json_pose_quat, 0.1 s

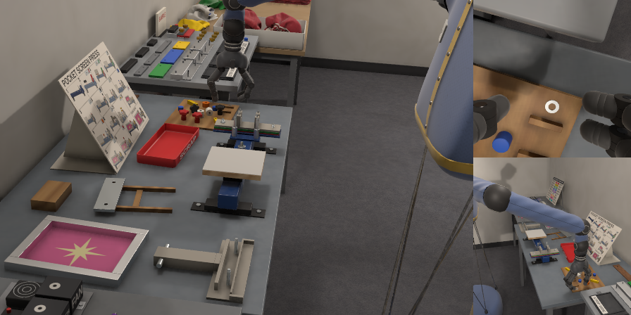R 695 -802 40, 1 1 -100, -98 -17 -1, 68, tips 0 -54 177, 15 36 165, -15 38 167. Base. Camera 476 1348 801, 8 -90 -42, -99 -11 5
{"arm": {"position": [0.695, -0.802, 0.040], "rotation": [0.005, -0.766, 0.643, 0.000], "gripper": 0.068, "thumb": [0.000, -0.054, 0.177], "index": [0.015, 0.036, 0.165], "middle": [-0.015, 0.038, 0.167]}, "base": [0.000, 0.000, 0.000]}

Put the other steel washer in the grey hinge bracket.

{"arm": {"position": [0.694, -0.802, 0.040], "rotation": [0.004, -0.767, 0.642, 0.000], "gripper": 0.050, "thumb": [0.000, -0.042, 0.168], "index": [0.015, 0.026, 0.160], "middle": [-0.015, 0.028, 0.160]}}
